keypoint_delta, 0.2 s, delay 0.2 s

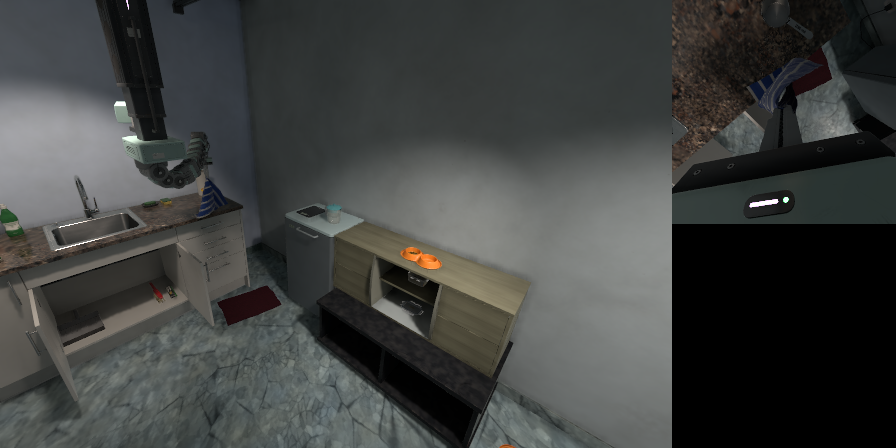R -996 620 2207, 0 100 -1, 93 0 36, 2. Base. Camera 1848, 1 41 91, 100 -3 0

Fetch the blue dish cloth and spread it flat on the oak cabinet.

R500500500496500498504500502 B478505482
